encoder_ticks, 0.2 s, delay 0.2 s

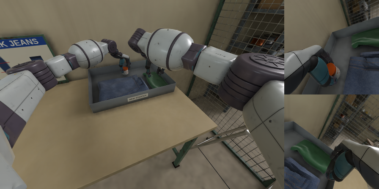R joints 123 -10 -90 63 54 -100 104, 825 272 952, 2 0 -100, 82 -57 2, 50, tips 21 23 153, 30 93 155, 6 94 155. L joints 102 58 -67 64 78 -54 1, 912 577 864, 0 0 -100, -100 6 0, 46, tips 21 -23 153, 30 -89 154, 6 -90 154. Torso joints 364. Base. Head 29 41. Camera 231 40 1321, 66 36 -66, 48 -88 0
3442,1933,1026,2764,2657,907,3234,50,21,23,153,30,93,155,6,94,155,3214,2709,1287,2778,2934,1435,2056,46,21,-23,153,30,-89,154,6,-90,154,364,0,0,2048,2373,2518

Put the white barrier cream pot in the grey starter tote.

3442,1933,1026,2764,2657,907,3234,50,21,22,153,30,93,155,6,94,155,3204,2705,1289,2770,2936,1445,2047,31,22,-38,151,29,-80,153,5,-84,153,364,0,0,2048,2372,2519
